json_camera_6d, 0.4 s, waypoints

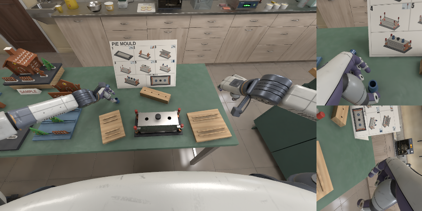R 326 -56 570, 40 24 89, -61 -65 45, 38, tips 15 10 125, 15 83 126, 6 43 74, -10 40 66, -22 39 59. L -274 -54 749, 48 33 82, 39 75 -53, 32, tips 15 -15 124, 15 -79 126, 7 -44 74, -10 -40 66, -22 -39 59. Base. Head -3 55. Camera 646, 0 -57 -82
{"right": {"position": [0.326, -0.056, 0.570], "rotation": [-0.685, 0.720, 0.111, -0.612, -0.651, 0.449], "gripper": 0.038, "thumb": [0.015, 0.010, 0.125], "index": [0.015, 0.083, 0.126], "middle": [0.006, 0.043, 0.074], "ring": [-0.010, 0.040, 0.066], "little": [-0.022, 0.039, 0.059]}, "left": {"position": [-0.274, -0.054, 0.749], "rotation": [0.787, -0.573, -0.230, 0.392, 0.751, -0.531], "gripper": 0.032, "thumb": [0.015, -0.015, 0.124], "index": [0.015, -0.079, 0.126], "middle": [0.007, -0.044, 0.074], "ring": [-0.010, -0.040, 0.066], "little": [-0.022, -0.039, 0.059]}, "base": [0.000, 0.000, 0.000], "head": [-0.051, 0.961]}

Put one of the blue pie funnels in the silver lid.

{"right": {"position": [0.326, -0.056, 0.570], "rotation": [-0.685, 0.720, 0.111, -0.612, -0.651, 0.449], "gripper": 0.038, "thumb": [0.016, 0.011, 0.124], "index": [0.015, 0.083, 0.126], "middle": [0.006, 0.043, 0.074], "ring": [-0.010, 0.040, 0.066], "little": [-0.021, 0.039, 0.059]}, "left": {"position": [-0.274, -0.045, 0.763], "rotation": [0.787, -0.571, -0.235, 0.392, 0.756, -0.524], "gripper": 0.022, "thumb": [0.015, -0.022, 0.124], "index": [0.015, -0.072, 0.126], "middle": [0.007, -0.044, 0.074], "ring": [-0.010, -0.040, 0.065], "little": [-0.022, -0.039, 0.060]}, "base": [0.000, 0.000, 0.000], "head": [-0.052, 0.961]}
